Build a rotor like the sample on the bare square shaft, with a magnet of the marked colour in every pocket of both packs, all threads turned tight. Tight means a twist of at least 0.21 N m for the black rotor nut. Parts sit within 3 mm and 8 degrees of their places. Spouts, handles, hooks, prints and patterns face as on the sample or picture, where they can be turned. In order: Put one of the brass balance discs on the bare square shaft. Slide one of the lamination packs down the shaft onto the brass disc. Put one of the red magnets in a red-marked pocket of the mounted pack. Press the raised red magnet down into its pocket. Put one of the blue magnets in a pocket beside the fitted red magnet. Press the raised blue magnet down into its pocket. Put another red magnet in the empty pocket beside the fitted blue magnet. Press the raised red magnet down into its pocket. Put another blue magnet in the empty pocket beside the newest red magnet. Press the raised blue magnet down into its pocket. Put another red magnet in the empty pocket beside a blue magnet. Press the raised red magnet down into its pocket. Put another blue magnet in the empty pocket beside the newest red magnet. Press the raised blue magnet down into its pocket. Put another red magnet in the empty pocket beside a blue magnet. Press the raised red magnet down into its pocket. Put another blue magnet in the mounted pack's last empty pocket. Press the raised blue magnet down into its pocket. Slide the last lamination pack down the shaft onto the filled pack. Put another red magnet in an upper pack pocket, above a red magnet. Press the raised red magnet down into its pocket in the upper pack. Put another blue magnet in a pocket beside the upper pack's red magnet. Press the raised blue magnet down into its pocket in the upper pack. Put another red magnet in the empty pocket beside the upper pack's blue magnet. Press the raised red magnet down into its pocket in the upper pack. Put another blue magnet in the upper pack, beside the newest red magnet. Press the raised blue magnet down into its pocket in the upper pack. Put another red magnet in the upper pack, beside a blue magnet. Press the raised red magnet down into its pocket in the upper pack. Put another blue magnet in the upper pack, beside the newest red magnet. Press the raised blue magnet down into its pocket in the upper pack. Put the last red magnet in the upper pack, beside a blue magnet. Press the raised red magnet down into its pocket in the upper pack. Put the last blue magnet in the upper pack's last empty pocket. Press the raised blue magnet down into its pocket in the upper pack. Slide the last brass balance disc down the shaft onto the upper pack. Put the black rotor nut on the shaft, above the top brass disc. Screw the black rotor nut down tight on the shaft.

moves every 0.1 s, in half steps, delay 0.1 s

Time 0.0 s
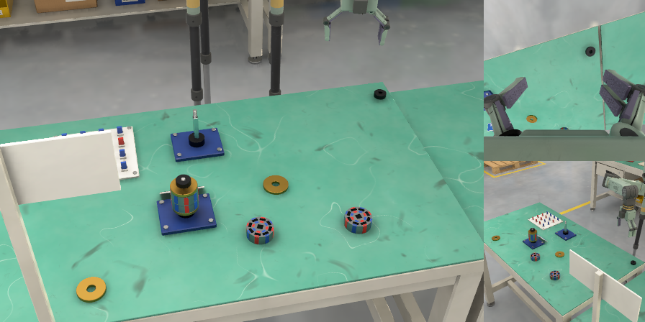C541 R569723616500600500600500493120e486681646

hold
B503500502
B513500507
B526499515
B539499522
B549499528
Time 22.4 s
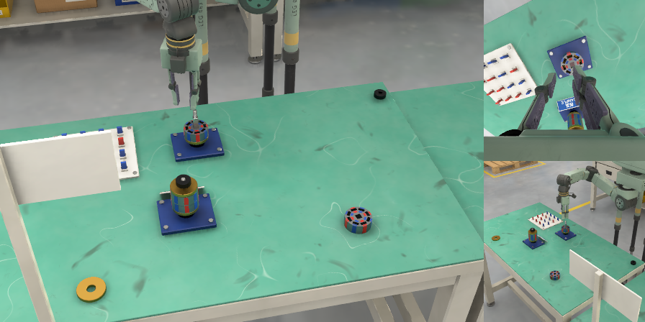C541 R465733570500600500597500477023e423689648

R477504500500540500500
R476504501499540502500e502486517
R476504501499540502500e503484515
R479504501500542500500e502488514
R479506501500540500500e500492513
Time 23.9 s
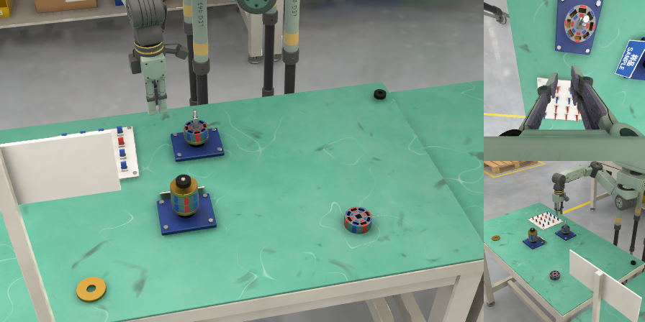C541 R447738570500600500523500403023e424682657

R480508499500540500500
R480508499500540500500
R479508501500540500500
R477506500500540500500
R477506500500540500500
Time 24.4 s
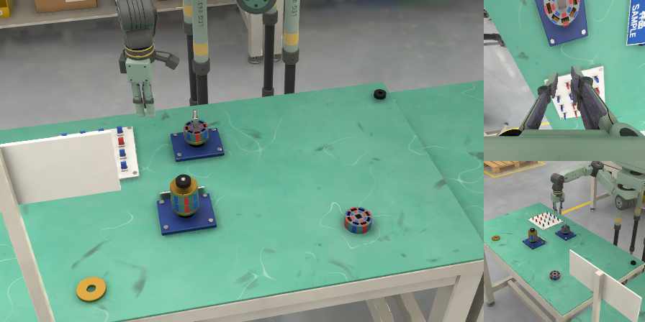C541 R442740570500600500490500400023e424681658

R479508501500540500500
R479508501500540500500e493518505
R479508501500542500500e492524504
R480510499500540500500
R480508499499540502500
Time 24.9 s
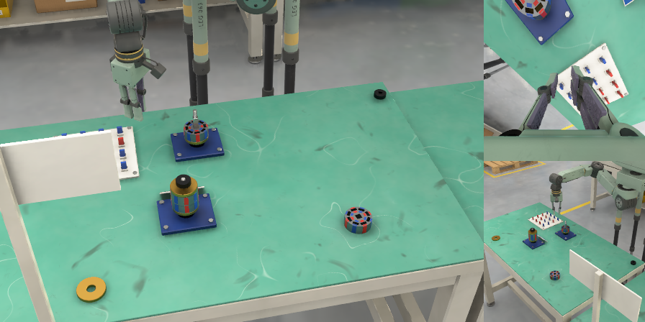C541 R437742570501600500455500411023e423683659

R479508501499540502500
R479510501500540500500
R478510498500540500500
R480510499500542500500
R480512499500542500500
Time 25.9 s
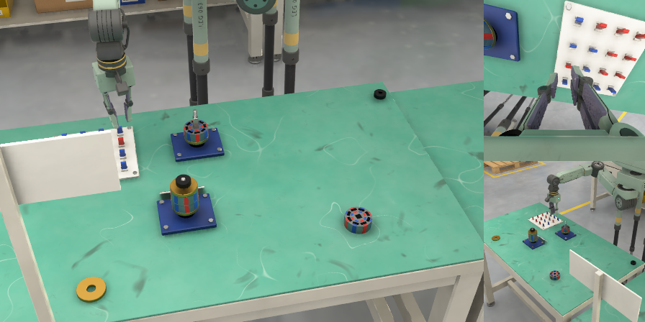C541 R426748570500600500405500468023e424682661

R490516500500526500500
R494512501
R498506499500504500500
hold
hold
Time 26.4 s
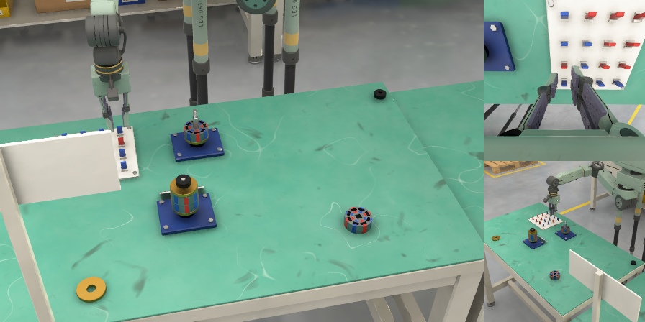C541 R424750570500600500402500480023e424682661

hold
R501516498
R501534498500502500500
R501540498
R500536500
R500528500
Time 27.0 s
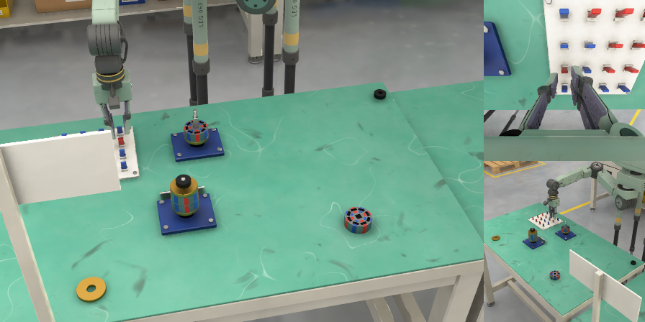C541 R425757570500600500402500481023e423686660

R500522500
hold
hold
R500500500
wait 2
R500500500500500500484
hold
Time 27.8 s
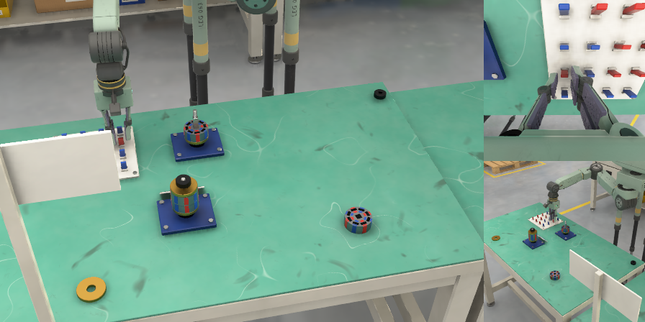C541 R425760570500600500402500481023e422687660

hold
hold
hold
hold
hold
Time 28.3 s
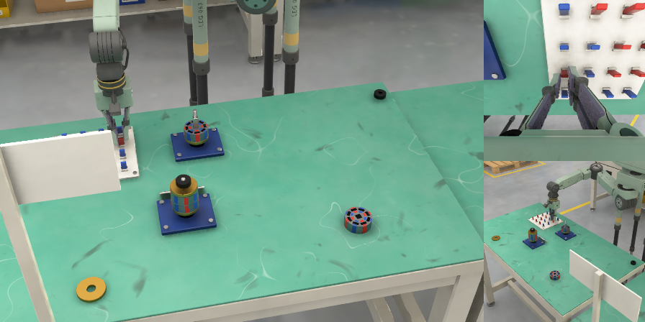C541 R425760570500600500402500481012e422687660

hold
R500494500
R500482500
R503470500500492500500
R510466500500480500500
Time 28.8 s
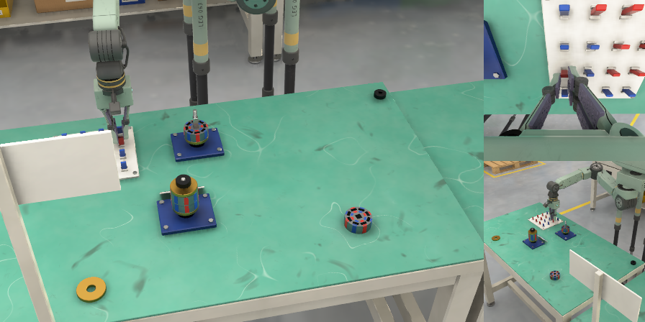C541 R425759570500600500402500481012e422686660

R521466499500468500500
R528470500500462500500
R532474498500460500500
R532478498501458498500
R535480497501458498500
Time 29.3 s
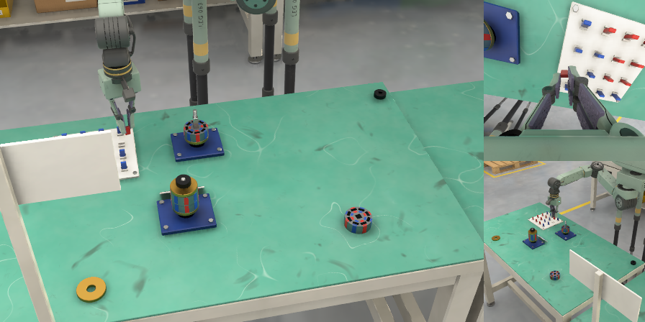C541 R431750570500600499412500452012e423683660

R537482499500460500500
R537482499500460500500
R536482500500460500500
R535482497500458500500
R537484499500460500500
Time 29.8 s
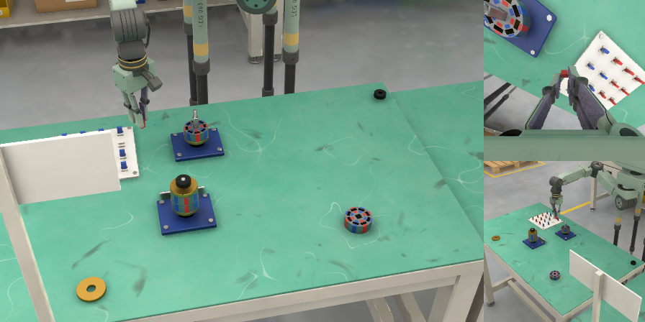C541 R440745569500600500436500423012e424683658

R537484499500460500500
R537484499501458498500
R537484499501458498500
R538486497500460500500
R540486498500460500500
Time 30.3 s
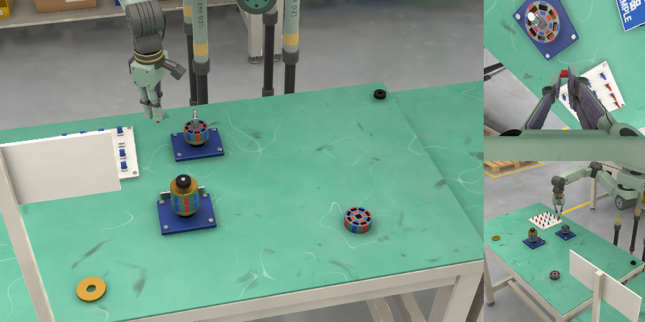C541 R450741569500600500468500405012e424683655

R540486498500460500500
R537488499500460500500
R537492499500460500500
R538498500501460498500
R534508499501464498500
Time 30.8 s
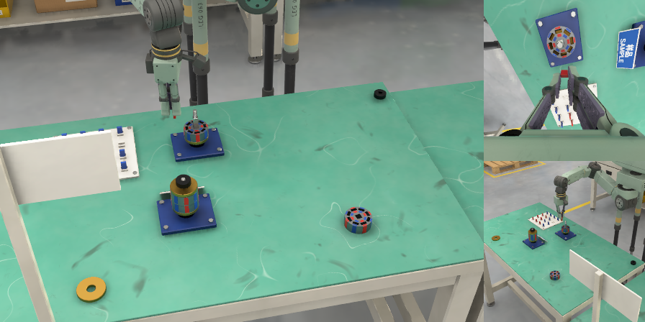C541 R459738568500600500501500400012e424683652

R524516499500474500500
R514524498
R503520500500496500500
R500510500
hold
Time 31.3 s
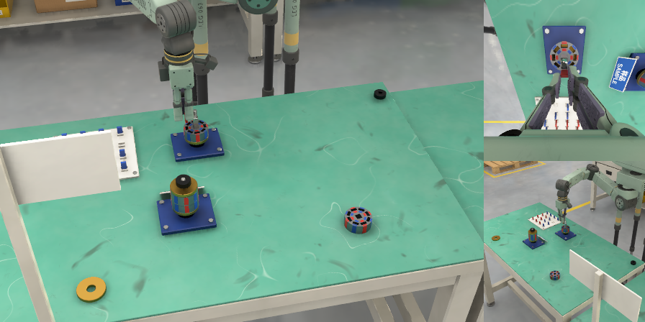C541 R464742568500600500520500402012e424686649

R500500500
hold
hold
hold
R500514500
R500526500
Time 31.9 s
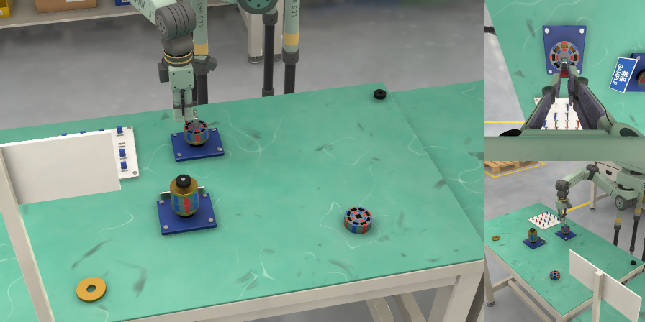C541 R464743568500600500520500402012e423687649

R500528500
R500522500
R500522500
R500524500
R500518500
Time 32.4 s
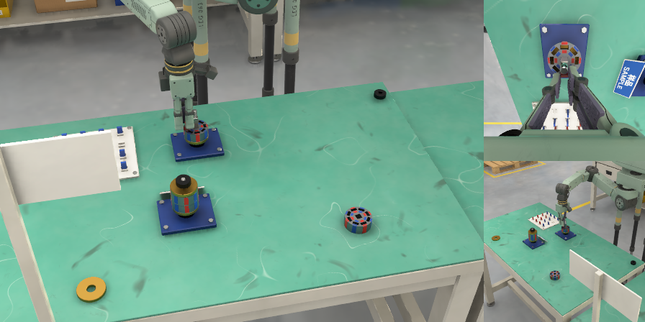C541 R464749568500600500520500402012e423690648

hold
hold
hold
R500502500500500500511
hold
R500500500
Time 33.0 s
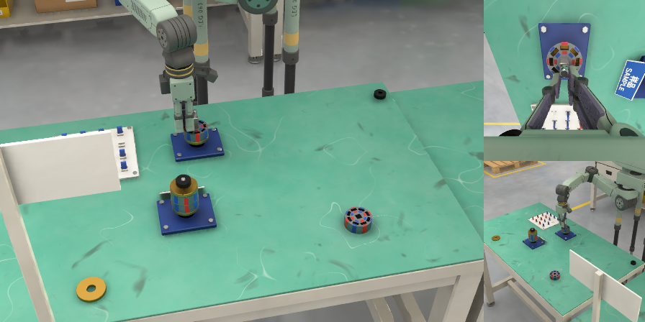C541 R464751568500600500520500402016e423690648

hold
R500494497
R500484497
R503480490
R506490479
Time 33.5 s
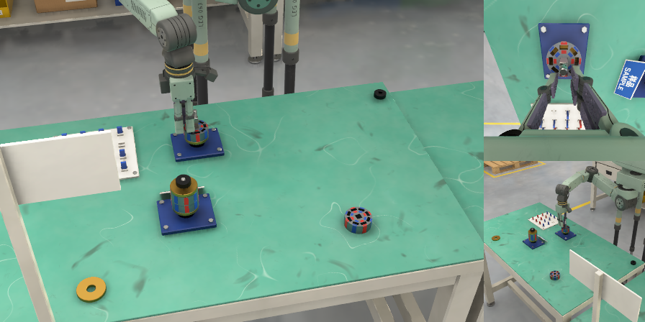C541 R464749568500600500520500402023e423690648

R507506478
R504522485
R501524496
hold
hold
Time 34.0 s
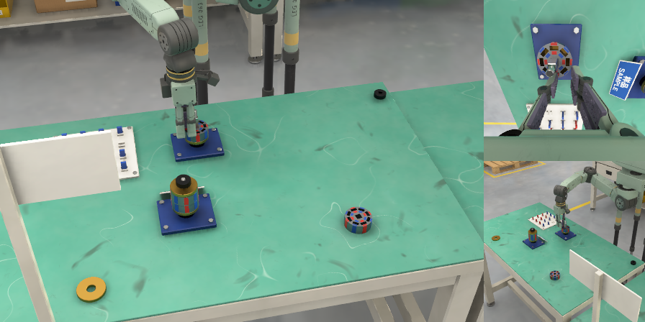C541 R465751564500600500520500402023e423690644

hold
R500492500
R500478500500504500500
R491470498499514502500
R481472495499526502500
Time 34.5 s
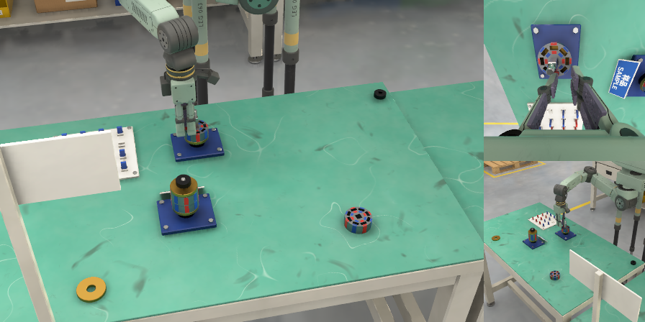C541 R465747564500600500516500401023e424688644

R471482492498534499500
R466490491498540499500
R463498491500542500500
R462500493500542500500
R463502491500540500500
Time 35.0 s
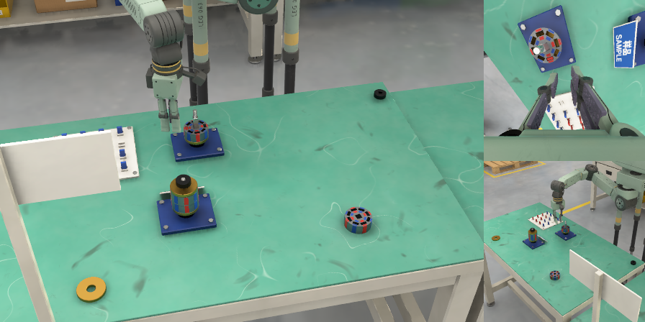C541 R456745562500600500482500402023e424686647

R463502491500540500500
R465504493500540500500
R465506493500540500500
R463506491500542500500
R463506491499542502500
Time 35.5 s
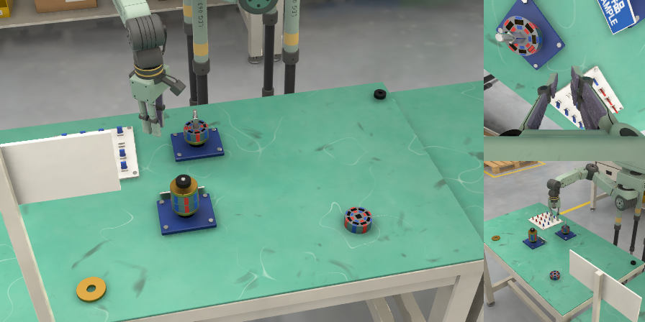C541 R447746560501600500448500415023e424685648

R463506491499542502500
R463506491500540500500
R463506491500540500500
R465508493500540500500
R465510493500542500500
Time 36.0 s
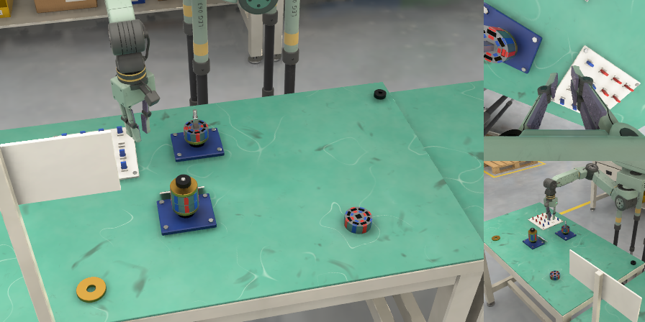C541 R437747558500600500420500440023e424685647

R466512491500540500500
R466514491500540503500
R469516491499540502500
R472522493500538500500
R478528495500532500500
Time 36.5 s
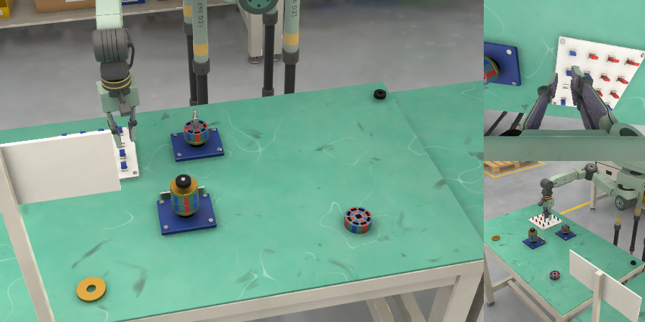C541 R430751556500600500405500469023e424685646

R488534498500518500500
R496538499499508502500
R500534500
R500524500
hold
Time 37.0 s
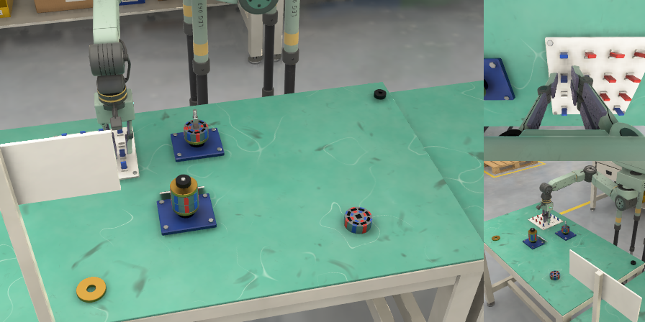C541 R427760555500600500402500481023e423689645

R500502500
hold
hold
hold
R500500500500500500484
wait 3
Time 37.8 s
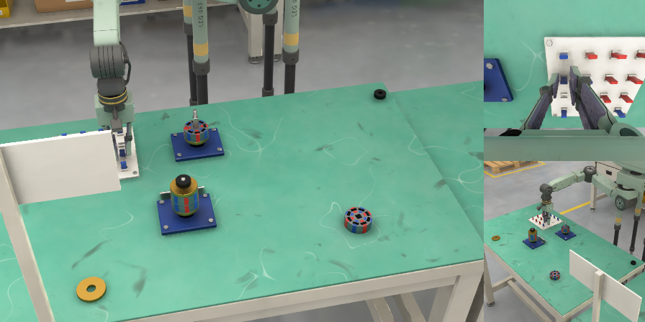C541 R427760555500600500402500481015e423689645

hold
hold
hold
hold
R500494500
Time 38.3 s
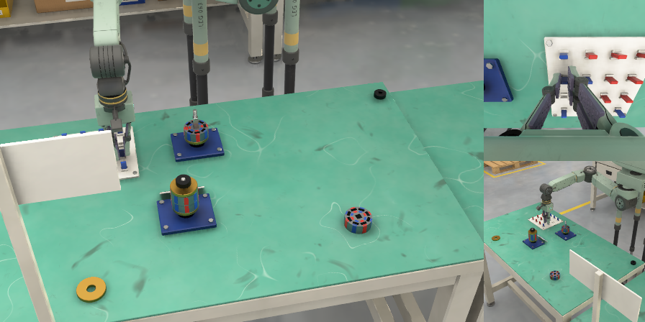C541 R427760555500600500402500481012e423689645

R500482500
R510466503500506500500
R528454507500516500500
R545452510501526498500
R557456512501534498500e506478505
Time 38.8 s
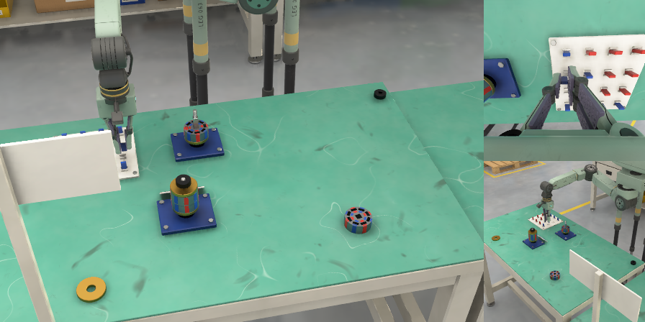C541 R431753556500600499401500488012e425684647

R564464512501540498500e503490502
R567468512500542500500e503490502
R568470513500540500500e501498498
R568472513501540498500e502496497
R570476515501542498500e503498490
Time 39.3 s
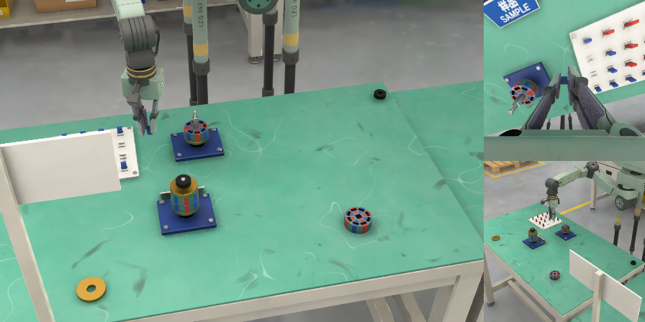C541 R448744560500600500403500523012e426681647

R570478515501542498500e502502488
R568486513500538500500e502502488
R564500512500532500500e506494487
R548514510501522498500
R525522504501510498500
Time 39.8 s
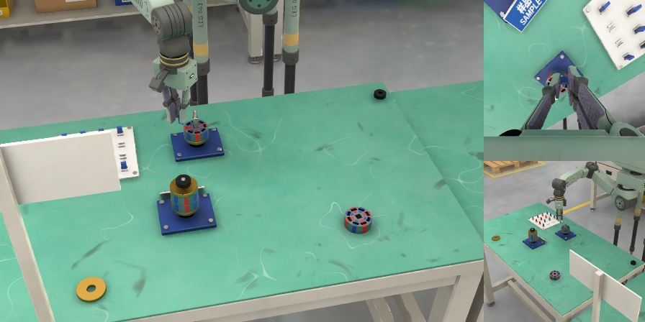C541 R464740563499600500414500552012e426681645

R506520502
R500512500
hold
hold
hold
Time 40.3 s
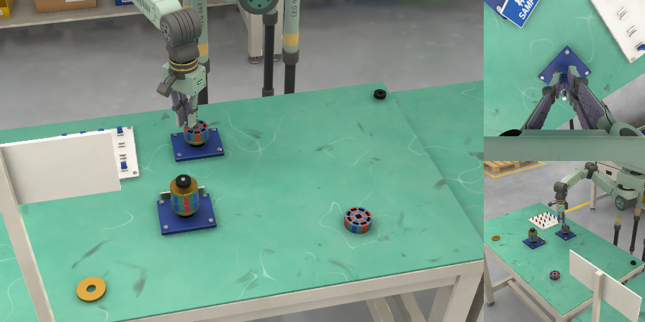C541 R467744563500600500417500555012e426681644

hold
R500508500
R500516500
R500520500
R500518500
R500522500
R500524500
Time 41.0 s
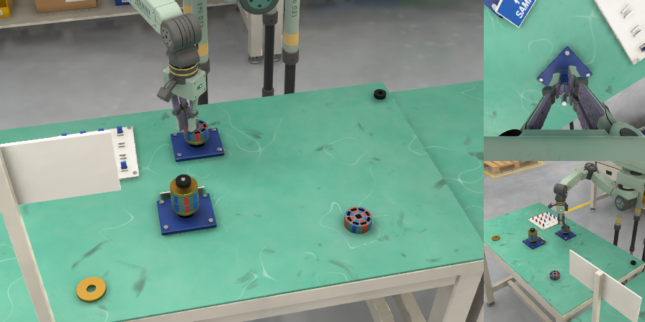C541 R467748563500600500417500555012e426683643

R500518500
hold
hold
hold
R500502500500500500511
hold
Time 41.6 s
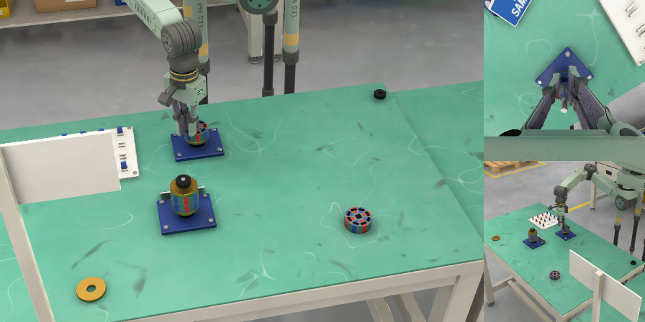C541 R467750563500600500417500555012e425684643

hold
hold
hold
hold
R499494502
R496482502
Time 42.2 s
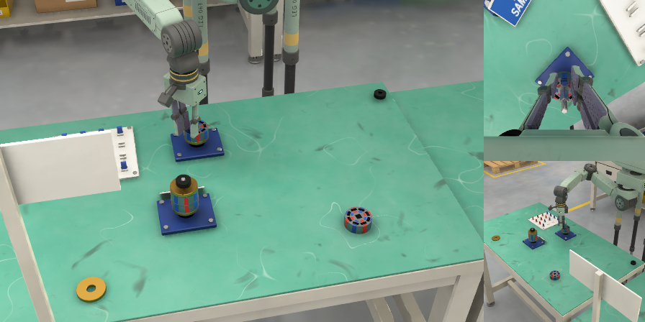C541 R467751563500600500417500555023e425684643

R491480505
R483488515
R483506515
R490522510
R498526503
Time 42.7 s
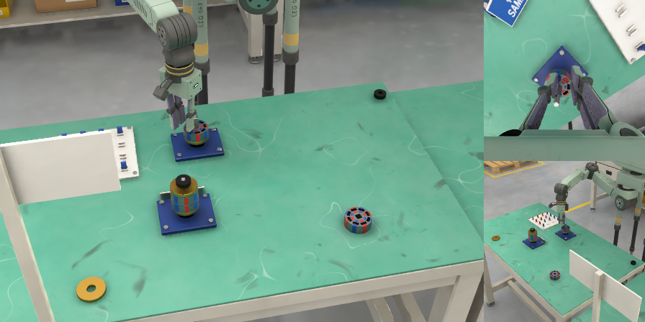C541 R464749566500600500417500555023e425684647

R499518502
hold
hold
R500492500
R496478499500498500500
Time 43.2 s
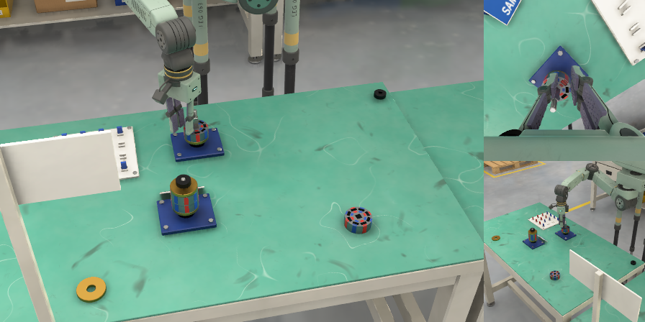C541 R464751566500600500417501555023e424685647

R479468488499488502500
R457470476500478500500
R438482466502468501500
R425496459500462500500
R420504457500460500500
